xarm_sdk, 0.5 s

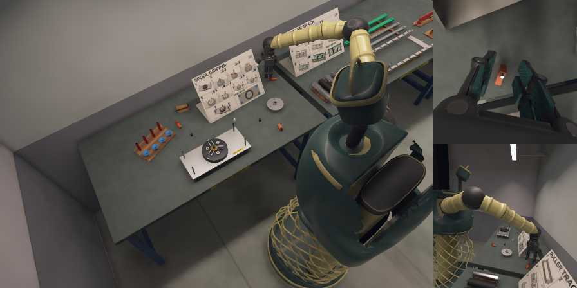R 859 -388 916, 0 -1 -100, 76 -65 1, 40. Base. Camera -168 656 2289, 49 -27 -83, -61 -79 -11
arm.set_servo_cartesian([858.8, -388.2, 915.7, 179.7, 0.1, 49.6])
arm.set_gripper_position(300)
base.move(0.0, 0.0, 0.0)

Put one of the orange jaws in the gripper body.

arm.set_servo_cartesian([858.9, -388.5, 885.4, 179.7, 0.1, 49.2])
arm.set_gripper_position(304)
